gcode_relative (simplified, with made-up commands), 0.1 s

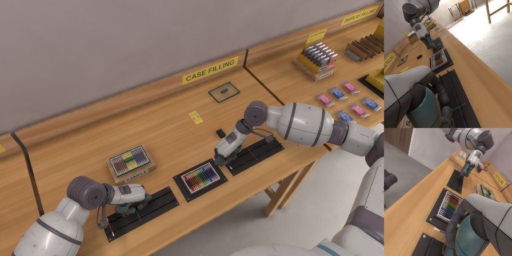R 620 -307 34, -3 -1 -100, 9 100 -1, 0, tips 24 50 133, 28 65 135, 9 54 84. L 628 90 34, -4 0 -100, -3 100 0, 0, tips 24 -44 133, 27 -72 135, 9 -55 93. Base. Camera 200 160 1025, 51 -35 -79, -53 -85 3

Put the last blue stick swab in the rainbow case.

T1 G91 G1 X1.4 Y17.5 Z-0.3
T2 G91 G1 X-0.2 Y21.0 Z-1.4
